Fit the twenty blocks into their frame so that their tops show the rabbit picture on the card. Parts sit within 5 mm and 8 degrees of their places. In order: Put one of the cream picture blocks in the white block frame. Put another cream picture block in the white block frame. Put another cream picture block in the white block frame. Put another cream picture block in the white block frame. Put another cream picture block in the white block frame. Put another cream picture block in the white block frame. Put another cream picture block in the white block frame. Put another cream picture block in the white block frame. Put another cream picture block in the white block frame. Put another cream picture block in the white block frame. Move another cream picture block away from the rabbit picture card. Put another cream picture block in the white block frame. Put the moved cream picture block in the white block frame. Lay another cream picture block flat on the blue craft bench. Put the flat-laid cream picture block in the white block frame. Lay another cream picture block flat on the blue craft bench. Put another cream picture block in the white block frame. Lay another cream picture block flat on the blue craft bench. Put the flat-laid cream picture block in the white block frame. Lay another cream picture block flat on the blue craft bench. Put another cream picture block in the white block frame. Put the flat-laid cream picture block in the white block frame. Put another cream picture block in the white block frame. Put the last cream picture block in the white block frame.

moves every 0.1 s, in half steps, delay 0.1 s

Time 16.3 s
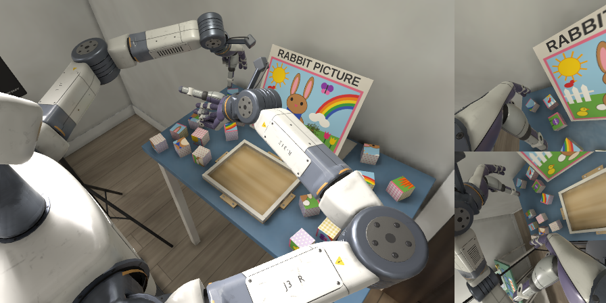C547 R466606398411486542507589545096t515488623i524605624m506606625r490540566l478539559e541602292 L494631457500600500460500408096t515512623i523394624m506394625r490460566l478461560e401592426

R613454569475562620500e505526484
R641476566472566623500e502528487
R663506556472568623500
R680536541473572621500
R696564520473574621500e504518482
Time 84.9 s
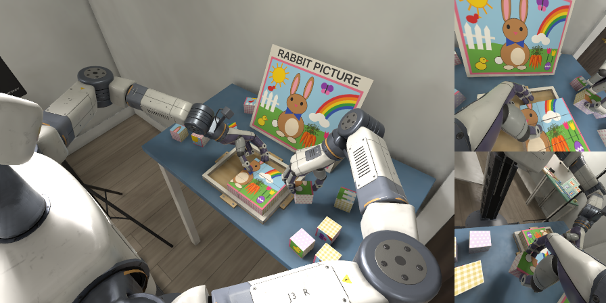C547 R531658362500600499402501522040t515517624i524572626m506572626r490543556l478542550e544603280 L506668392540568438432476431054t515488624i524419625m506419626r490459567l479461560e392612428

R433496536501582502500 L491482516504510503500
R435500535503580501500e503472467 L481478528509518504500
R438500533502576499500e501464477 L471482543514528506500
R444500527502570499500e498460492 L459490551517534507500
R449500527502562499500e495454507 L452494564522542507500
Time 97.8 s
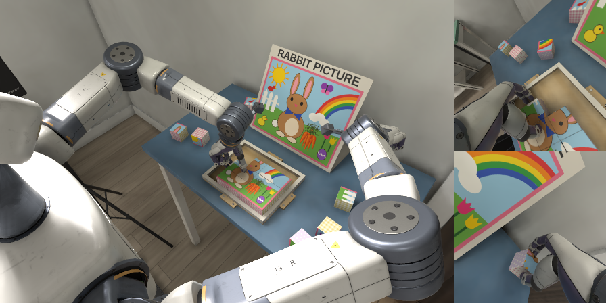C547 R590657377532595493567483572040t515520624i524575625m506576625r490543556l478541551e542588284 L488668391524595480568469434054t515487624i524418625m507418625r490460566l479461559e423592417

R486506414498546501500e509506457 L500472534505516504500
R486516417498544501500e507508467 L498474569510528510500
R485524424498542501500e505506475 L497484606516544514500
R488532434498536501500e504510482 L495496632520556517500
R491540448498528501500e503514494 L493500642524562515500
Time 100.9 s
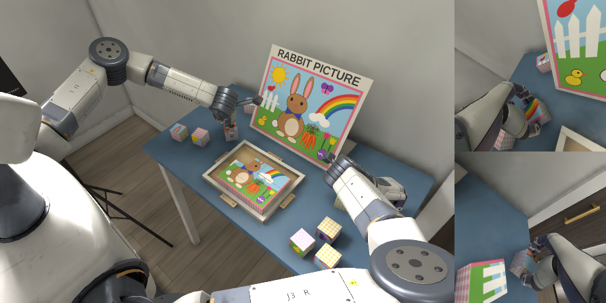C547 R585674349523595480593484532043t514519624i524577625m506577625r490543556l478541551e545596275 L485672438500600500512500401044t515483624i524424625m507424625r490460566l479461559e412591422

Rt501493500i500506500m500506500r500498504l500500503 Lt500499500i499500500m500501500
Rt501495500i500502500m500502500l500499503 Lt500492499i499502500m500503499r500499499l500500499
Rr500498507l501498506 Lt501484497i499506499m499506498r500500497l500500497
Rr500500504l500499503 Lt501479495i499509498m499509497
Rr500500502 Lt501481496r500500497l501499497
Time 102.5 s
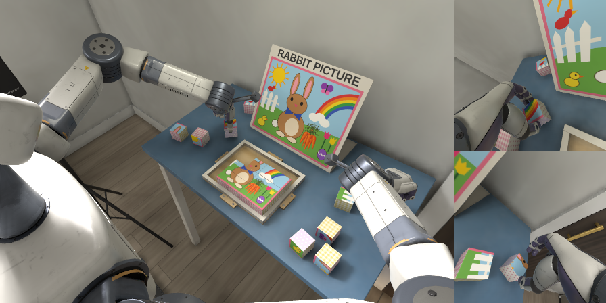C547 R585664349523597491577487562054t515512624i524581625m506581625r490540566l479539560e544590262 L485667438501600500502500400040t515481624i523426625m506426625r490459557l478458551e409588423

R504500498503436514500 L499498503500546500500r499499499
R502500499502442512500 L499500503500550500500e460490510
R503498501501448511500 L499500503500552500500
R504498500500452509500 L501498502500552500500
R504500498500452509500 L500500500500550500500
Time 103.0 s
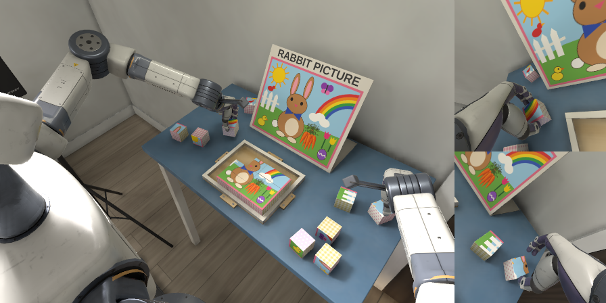C547 R586663349513599502535494593054t515512624i524581625m506581625r490540566l479539560e544594252 L485667438500600500458500409040t515481624i523426625m506426625r490458556l478458551e398586426

R502502499498450510500 L500500500500546500500
R502500499497446511500 L500500500500540500500
R501500502494444510500 L500500500499532498500e477498503
R501500502494444510500 L498504501499520498500
R501502502496446509500 L500506500500512500500
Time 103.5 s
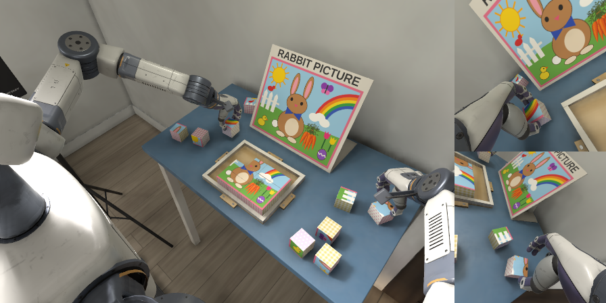C547 R586664349504600502496498600054t515512624i524581625m506581625r490540566l479539560e545600255 L485667438500600500433500426040t515481624i523426625m506426625r490458556l478458551e392587427

R501506502497460506500 L500508500500506500500
R501510502497478504500 L500508500
R500510500498492501500 L500506500
L500504500
R500504500
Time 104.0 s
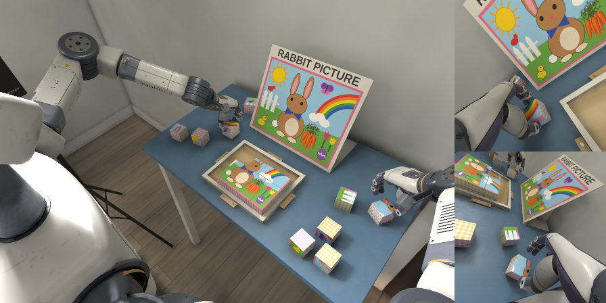C547 R586665349500600501473499596054t515512624i524581625m506581625r490540566l479539560e546605264 L485669439500600500430500428040t515481624i523426625m506426625r490458556l478458551e391588427

R500502500
hold
hold
R500502500500498500500 L500504500500502500500
R502506499 L500510500
R502514499498496501500 L498516501497502499500
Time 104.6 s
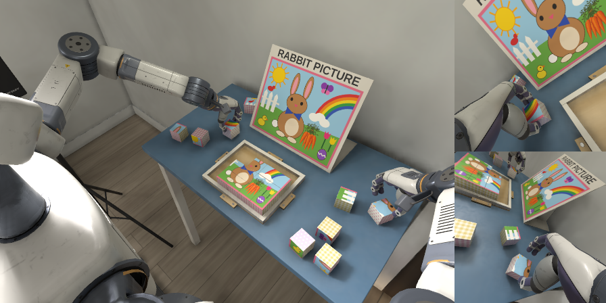C547 R586666349500600501472499596054t515512624i524581625m506581625r490540566l479539560e546605264 L485669439500600500430500429040t515481624i523426625m506426625r490458556l478458551e391588427

R502522499497494499500e499504512 L498516501497502499500
R500528500e499504512 L498512501
R500528500 L500508500
R500522500
R500512500
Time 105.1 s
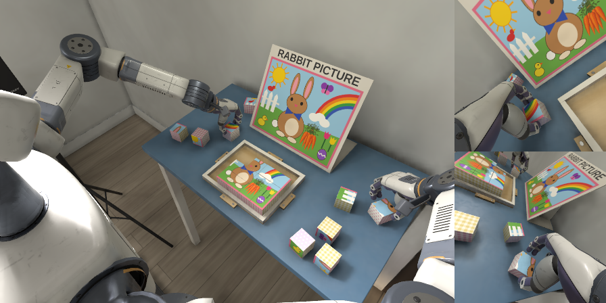C547 R586671349500600499470501595054t515512624i524581625m506581625r490540566l479539560e545607267 L485672439501600499429500429040t515481624i523426625m506426625r490458556l478458551e392589428

R500506500
hold
R500500500
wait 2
Rt500505500i500495500m500495500 Lt501489498i500505499m500505499
Lt501500500i500501500m500501500
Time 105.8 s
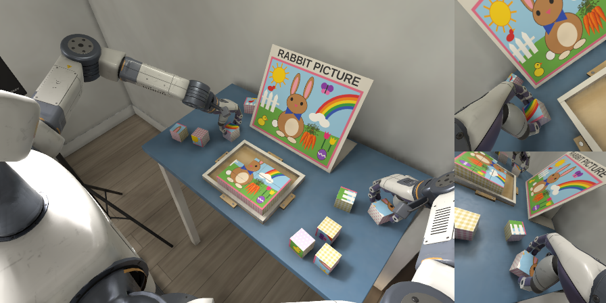C547 R586672349500600499470501595052t515513624i524580625m506580625r490540566l479539560e545607267 L485672439501600499429500429040t515481624i524426625m506426625r490458556l478458551e392589428

R500498500t500505500i500495500m500495500 Lt500502500i500498500m500498500
Rt500504500i500495500m500495500 Lt500504500i500496500m500496500
Rt500504500i500495500m500495500 Lt500506500i500493500m500493500r500501502l500501501
Rt500502500i500499500m500499500 Li500495500m500495500r501503503l501502505
Rt501511498i499496499m500497498r500501498l500501498 Lt500503500r500501506l500501503
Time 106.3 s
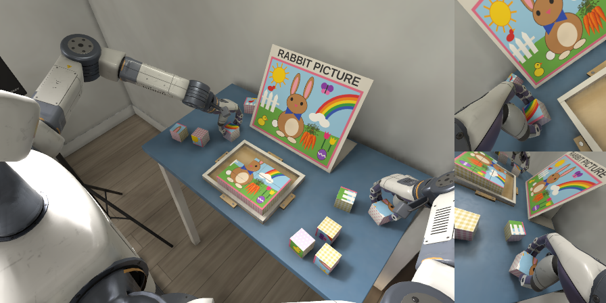C547 R586672349500600499470501595042t515517625i524574626m506574626r490540566l479539560e545607267 L485672439501600499429500429051t515486624i524420625m506420625r490459557l478458552e392589428

Rt501518496i499493498m500493497r500500497l501500497 Lr500501504l501502505
Rt501520496i499491498m500491497r500500497l501501497 Lr500501503l500501504
R500502500t501520496i499489498m500490498r500500497l501501497 Lt500499500r500500502
Rr500500497 Lr500500502
R500500500r500500497l500500498 Lr500500502l501500501
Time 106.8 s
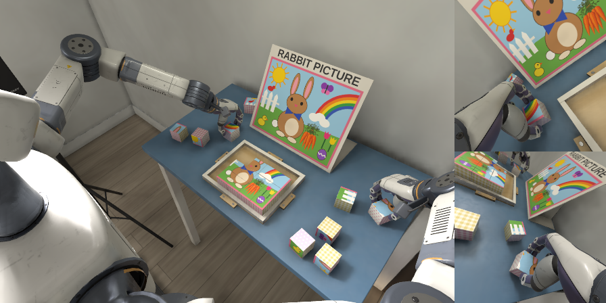C547 R586672349500600499470501595040t515519624i524574625m507574625r490540562l479540555e545607267 L485672439501600499429500429054t515488624i524419625m506419625r490460563l478461558e392589428

R500496500r500500497l500500498 L500498500r500500502l501500501
R500488500 L500494500
R496470502r500501497l500501498 L499484503500498500500r500499501
R489446506500504500500 L497472504500496500500
R470428520500510500500 L494460506500486500500
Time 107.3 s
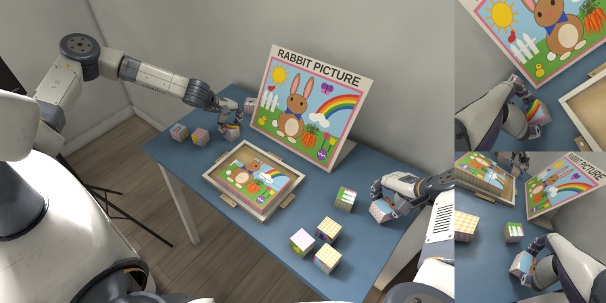C547 R586669349500600499470501595040t515519624i524574625m507574625r490541558l479540553e545606266 L485671439500600499430500429053t515487624i524419625m506419625r490460565l479461559e391589428

R444420536500520500500m499490497r499501498l500501499e498452471 L487450509500476500500
R418434555500530500500e498446479 L482452517501464502500
R400456567501536502500e496444493 L478458523501454502500
R392480573501538502500t502520496r500502499l500500499 L475474525501444502500e512484493
R393488575501538502500 L474482527500440500500e515484494
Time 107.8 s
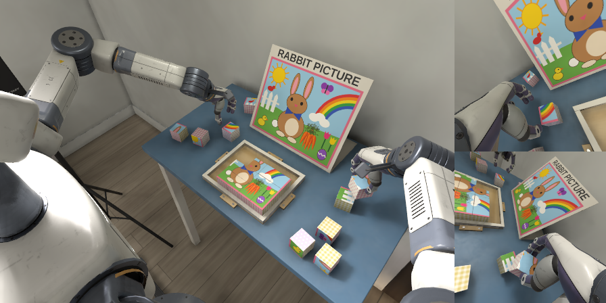C547 R566654363500600499494501600040t515519624i524574625m506574625r490542556l478542551e545593262 L480659443500600499456500410053t515487624i524419625m506419625r490460566l479461559e391583426

R399496569500538500500 L472494528500440500500e522490495
R401500566500536500500e490452553 L472498528501440502500
R401500566503536501500 L472498528501440502500
R401500566503536501500 L471502527501440502500
R399498569501538502500 L472502528501440502500
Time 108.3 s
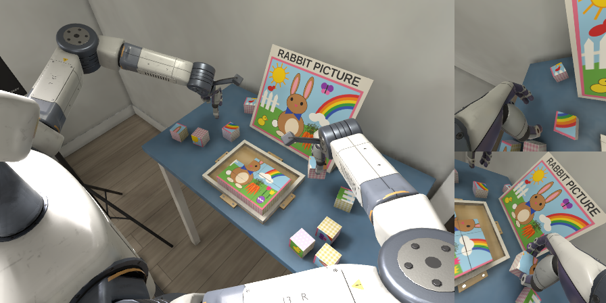C547 R544653377500600500521500598040t515519624i524574625m506574625r490543555l478542551e543583273 L474658449501600500501500400053t515487624i524419625m506419625r490460566l479461559e395582426

R393498572500540500500e469466607 L470502529501438502500e530506493
R389500577500542500500e456472618 L472500528500440500500e527504495
R382500581500544500500e444480629 L471498527500440500500e525506496
R382502581501544502500e435490629 L473500526498446501500e523510497
R388504575502540499500e427496623 L476500524498452501500
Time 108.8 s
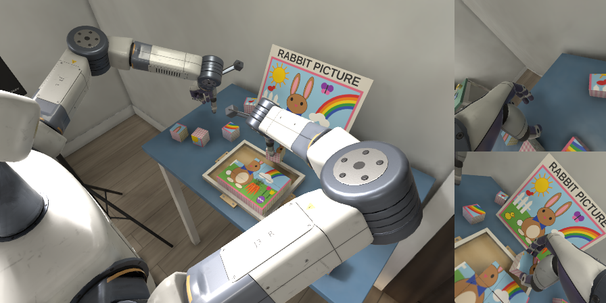C547 R514653398500600500556500583040t515519624i524574625m506574625r490543555l478542551e531575305 L466658457500600500554500416053t515487624i524419625m506419625r490460566l479461559e402584424

R412514560502534499500 L483502518501462502500
R440530541500522500500 L488502511501472502500
R470546520500512500500 L494506506500484500500
R488554507e497550524 L498508501500492500500
R498548501e509550509 L500510500
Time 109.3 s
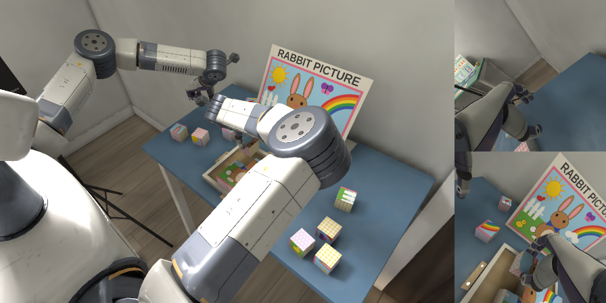C547 R500661407501600500570500572040t515519624i524574625m506574625r490543555l478542551e521581322 L464660459500600500571500430053t515487624i524419625m506419625r490460566l479461559e405586424

R500532500
R500516500 L500504500
R500504500
hold
hold
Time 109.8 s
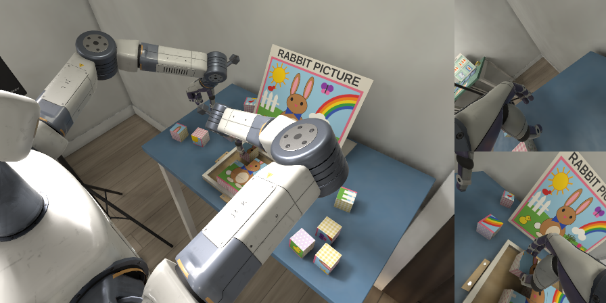C547 R500666407500600500570499572040t515519624i524574625m506574625r490543555l478542551e522585322 L463661459500600500571500430053t515487624i524419625m506419625r490460566l479461559e405587424

R500500500
hold
R502506495501500502500t500520495
R505510488499500503500
R508516485
R507518487
R504518491500498500500
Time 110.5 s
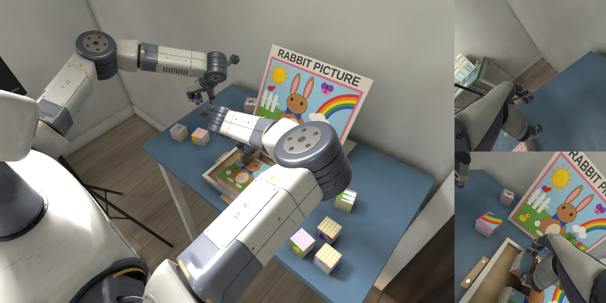C547 R501668405499600500570501572040t514519624i524574625m506574625r490543555l478542551e524587321 L464661459500600500571500430053t515487624i524419625m506419625r490460566l479461559e405587424

R505514493
R504510495
R505506497
R504504498
hold
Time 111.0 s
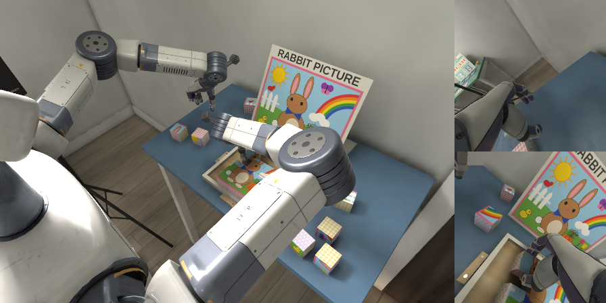C547 R502671404499600500569500572040t515519624i524574625m506574625r490543555l478542551e524588320 L463661459500600500571500430053t515487624i524419625m506419625r490460566l479461559e405587424

hold
Rt501515497i499492498m500493498
Rt500505500i500497500m500497500
Rt500499500i500501500m500501500
Rt499497500i500503500m500503500
Rt499495500i500505500m500505500
R500500500t499495500i500506500m500506500r500498504l500499504
Ri500504500l500499503
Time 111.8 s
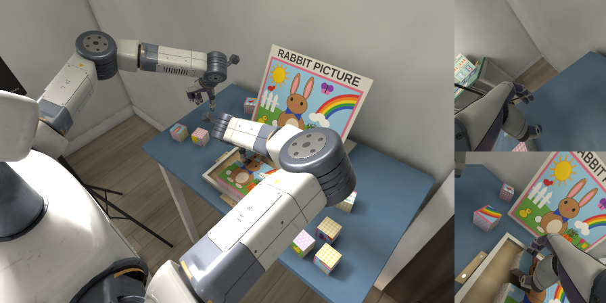C547 R502671403499600500569500572048t515515624i524578625m506578625r490543556l478542551e525588320 L464661459500600500571500430053t515487624i524419625m506419625r490460566l479461559e405587424

Rm500502500r500498507l501498506
Rr500499504l501500503
Rr500500504l500501503
R500500500499500503500r500500502l500500502
R501498502488500511500r500500502l500500502
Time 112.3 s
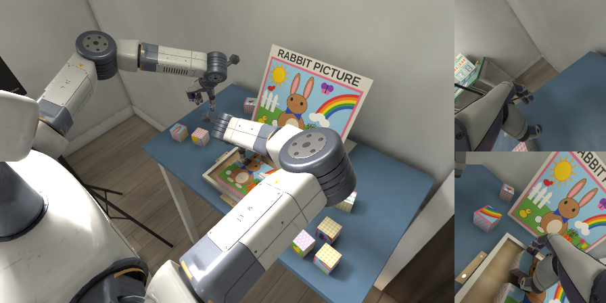C547 R502671404499600500569500572054t515512624i524581625m506581625r490541563l478540557e525588320 L463661459500600500571500430053t515487624i524419625m506419625r490460566l479461559e405587424

R505494504477500521500r500500502
R506490508469500530500l501500501
R506490506468500533500r500499501
R496494497478500523500
R488498486l500499501e500498500
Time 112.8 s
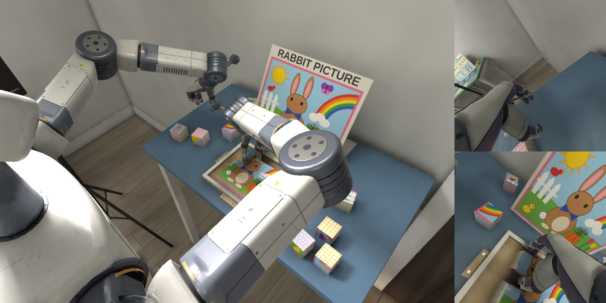C547 R502669404479596480566529569054t515512624i524581625m506581625r490540566l479540559e524592321 L463661459500600500571500430053t515487624i524419625m506419625r490460566l479461559e405587424

R480500479e502484495
R479498477e504484491
R483500480
R488500486
R494500492 L501500502
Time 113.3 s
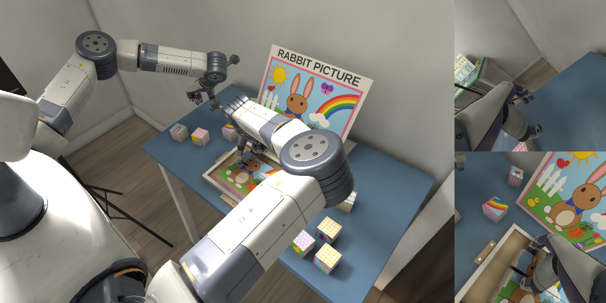C547 R498669399478595478566532569054t515512624i524581625m506581625r490540566l479539560e525589320 L463660459500600500571500430053t515487624i524419625m506419625r490460566l479461559e405587424

hold
R502498504
R506494508 L499498498
R506488508 L503494496
R505482504500498500500 L506492494
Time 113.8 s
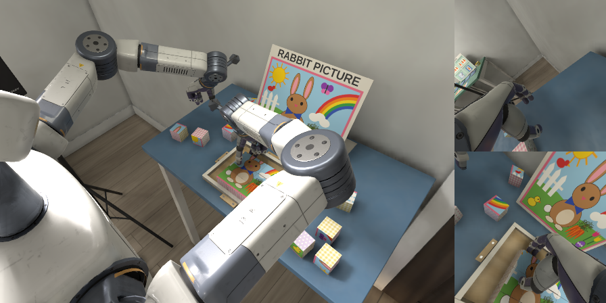C547 R498668399478595478566532569054t515512624i524581625m506581625r490540566l479539560e525589320 L463660459500600500571500430053t515487624i524419625m506419625r490460566l479461559e405587424

R504468495499496498500 L514490488
R510458485498490496500 L521492480
R523460463499474489500 L532494467
R540474438498454483500e535468438 L541498458
R555490412499436478500t500501500e547470414 L551500450
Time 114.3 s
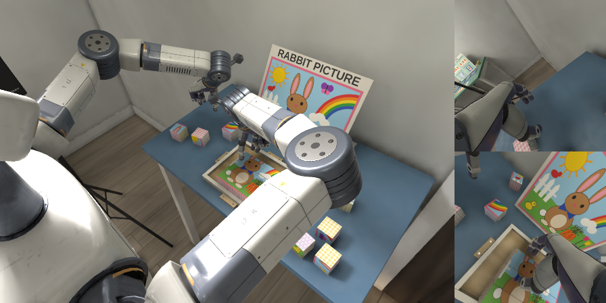C547 R502661395485596475558529576054t515512624i524581625m506581625r490540566l479539560e529583313 L468659455500600500571500430053t515487624i524419625m506419625r490460566l479461559e410586422

R566496395501424472500e555476387 L555500446
R573500382506418469500e558484361 L555502446
R573502377508416468500e554494340 L550504449
R571500381512420471500e542506328 L540510461
R568500385515424474500e526516319 L530516471
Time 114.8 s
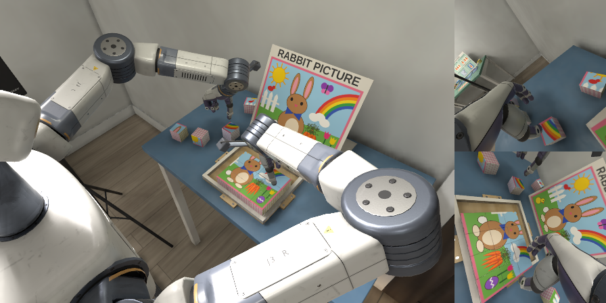C547 R520660369525595482505517598054t515513624i524581625m506581625r490540566l479539560e542580279 L481659442500600500571500430053t515487624i524419625m506419625r490460566l479461559e421588417

R564502394518432479500e509530321 L519522481
R557502407516440483500e496550330 L511522487
R552502418515446485500e484564346 L506522494
R548504425514452488500e473558367 L502518499
R543502436513460491500 L500514500
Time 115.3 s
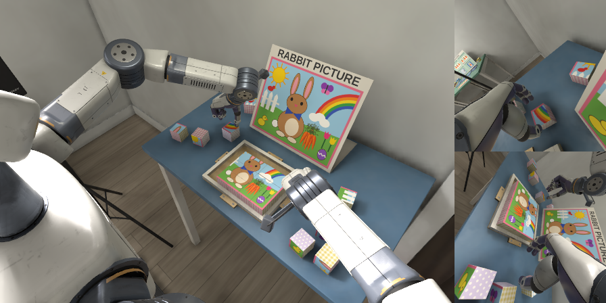C547 R534660348541591511459507591054t515513624i524581625m506581625r490540566l479539560e542589245 L485663438500600500571500430053t515487624i524419625m506419625r490460566l479461559e425591416

R537502446512466493500
R533504455511470494500
R527510461509474495500
R519518472507482496500
R511524483505488497500
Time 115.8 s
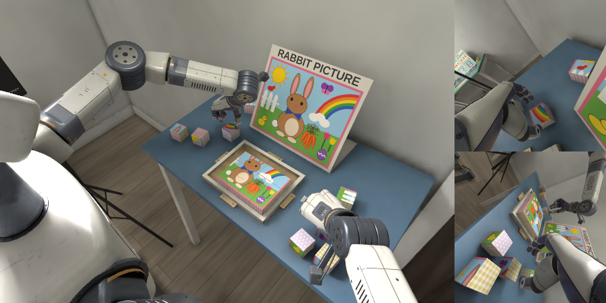C547 R543661335539586534434501575054t515513624i524581625m506581625r490540566l479539560e534598223 L485665438500600500571500430053t515487624i524419625m506419625r490460566l479461559e425592416

R507522492
R502516499
hold
hold
hold
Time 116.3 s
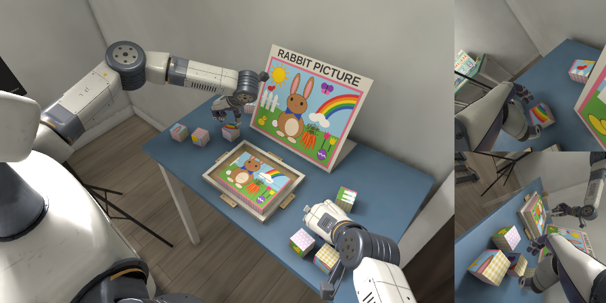C547 R544665333539585537431500573054t515513624i524581625m506581625r490540566l479539560e534599223 L485665438500600500571500430053t515487624i524419625m506419625r490460566l479461559e425592416

R500502500 L500504500
R501508502 L500508500
R502520504498500501500 L502516499
R504530503 L502522499
R505538504 L500528500502500499500
R505538504 L500528500e505506497
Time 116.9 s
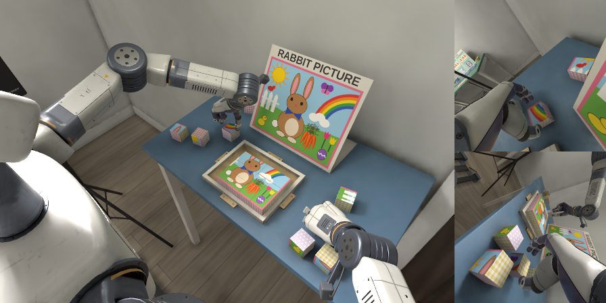C547 R544668334538585536431501573054t515513624i524581625m506581625r490540566l479539560e535600224 L485668438500600500571500430053t515487624i524419625m506419625r490460566l479461559e425593416

R503528505500498500500 L500522500e505504497
R504516503 L502512499
L500506500
R500502500
hold
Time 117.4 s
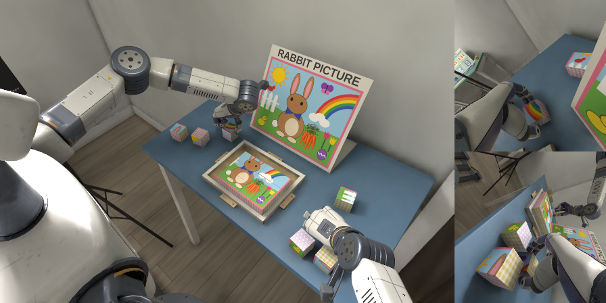C547 R545674335538585536431501572054t515513624i524581625m506581625r490540566l479539560e536600227 L485673438500600500571500430053t515487624i524419625m506419625r490460566l479461559e426595415

hold
Rt500505500i500495500m500495500 Lt500495500i500505500m500505500
L500498500
Rt500505500i500495500m500495500 Lt500495500i500505500m500505500
Rt500504500i500495500m500495500 Lt500496500i500505500m500505500
Rt500504500i500495500m500495500 Lt500496500i500505500m500505500
